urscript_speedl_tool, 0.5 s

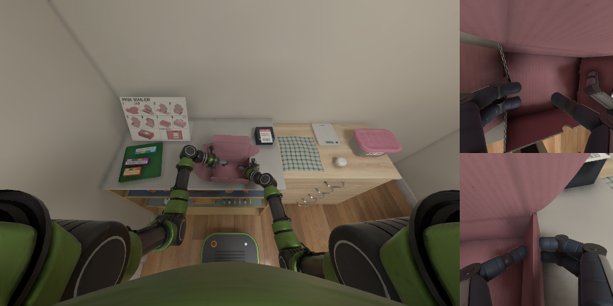R 118 855 462, 0 64 77, 100 4 -3, 14, tips 0 -20 128, 12 11 128, -12 11 128. L -60 827 440, 37 91 18, 93 -35 -14, 41, tips 0 30 129, 12 -29 131, -12 -29 130. Base. Head 0 57. Camera 1753, 0 84 54, 100 0 0

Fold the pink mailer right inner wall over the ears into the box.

speedl(in_tool([-0.028, 0.000, 0.023, -0.09, 0.00, 0.00]), a=5) # right
rq_move(254) # right
set_thumb([0.000, 0.000, 0.000]) # right
set_index([0.000, 0.000, 0.000]) # right
set_middle([0.000, 0.000, 0.000]) # right
speedl(in_tool([-0.001, 0.000, -0.005, 0.00, 0.00, 0.00]), a=5) # left
rq_move(159) # left
set_thumb([0.000, 0.000, 0.000]) # left
set_index([0.000, 0.003, 0.000]) # left
set_middle([0.000, 0.000, 0.000]) # left
set_base([0.000, 0.000, 0.000])
set_head([0.00, 0.00])
